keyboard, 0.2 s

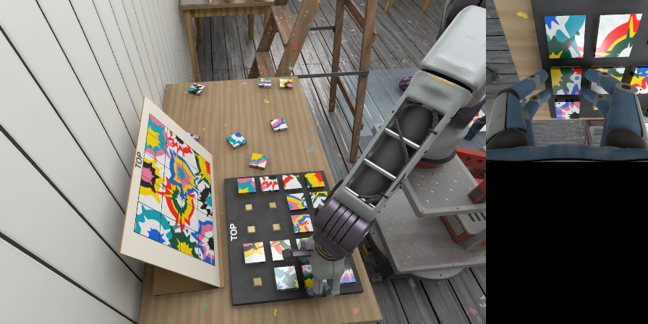R 163 700 227, -1 100 -1, -9 1 100, 56, tips 18 -37 146, 18 36 146, -18 36 146, -18 -36 147. Camera 746, -1 78 63, 100 1 0

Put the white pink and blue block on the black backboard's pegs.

> a1 r11 w11 z4 middle 0 -1 1
